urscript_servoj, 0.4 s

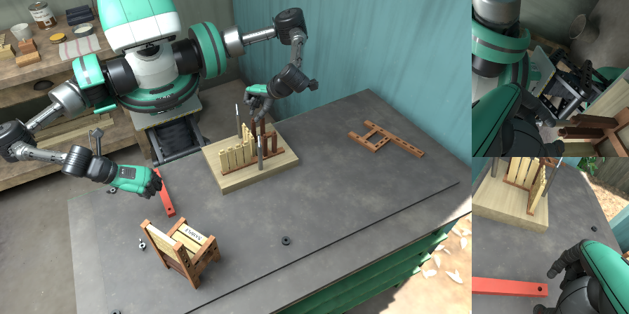R joints 100 61 -76 104 116 -71 -25, 494 -150 123, -14 8 -99, 36 93 3, 24, tips 15 20 124, 15 74 126, 7 43 74, -10 40 66, -22 39 60. L joints -44 119 65 98 149 -111 -143, 398 234 166, -3 -42 -91, 100 3 -5, 9, tips 15 -30 125, 15 -64 126, 7 -44 66, -10 -41 60, -22 -40 54. Torso joints 165. Base. Camera 1126 -80 843, -64 21 -74, 40 91 -9
servoj([1.7481, 1.0705, -1.3201, 1.8120, 2.0245, -1.2312, -0.4412]) # right
rq_move(192) # right
set_thumb([0.015, 0.020, 0.124]) # right
set_index([0.015, 0.074, 0.126]) # right
set_middle([0.007, 0.043, 0.074]) # right
set_ring([-0.010, 0.040, 0.066]) # right
set_little([-0.022, 0.039, 0.060]) # right
servoj([-0.7689, 2.0766, 1.1373, 1.7068, 2.5981, -1.9292, -2.5026]) # left
rq_move(230) # left
set_thumb([0.015, -0.030, 0.125]) # left
set_index([0.015, -0.064, 0.126]) # left
set_middle([0.007, -0.044, 0.066]) # left
set_ring([-0.010, -0.041, 0.060]) # left
set_little([-0.022, -0.040, 0.054]) # left
set_torso([0.165])
set_base([0.000, 0.000, 0.0000])

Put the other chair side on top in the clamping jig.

servoj([1.6302, 1.1006, -1.3301, 2.0154, 1.9556, -1.1703, -0.7307]) # right
rq_move(193) # right
set_thumb([0.015, 0.019, 0.124]) # right
set_little([-0.021, 0.039, 0.060]) # right
servoj([-0.7136, 2.0477, 1.1052, 1.5194, 2.6295, -1.8512, -2.2920]) # left
rq_move(137) # left
set_thumb([0.015, -0.004, 0.124]) # left
set_index([0.015, -0.089, 0.125]) # left
set_middle([0.006, -0.044, 0.071]) # left
set_ring([-0.010, -0.041, 0.065]) # left
set_little([-0.022, -0.040, 0.058]) # left
set_base([0.000, 0.000, -0.0002])
